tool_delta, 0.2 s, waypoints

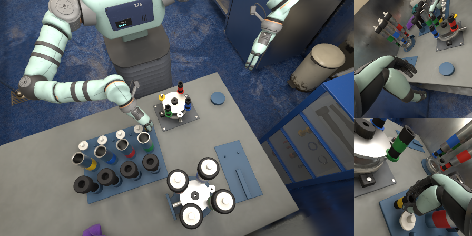R -138 720 304, 0 100 0, 71 0 -71, 15, tips 13 24 105, 20 52 106, 6 51 106. L 264 575 498, 0 100 0, 42 0 91, 43, tips 13 -11 104, 20 -67 105, 5 -67 105. Base. Camera 1578, -2 91 42, 100 2 0

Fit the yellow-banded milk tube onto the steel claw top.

R500500499500500500485t501513496i499495498m500494497 L500500500500500500501t500500500i500500500m500500500 B500500500
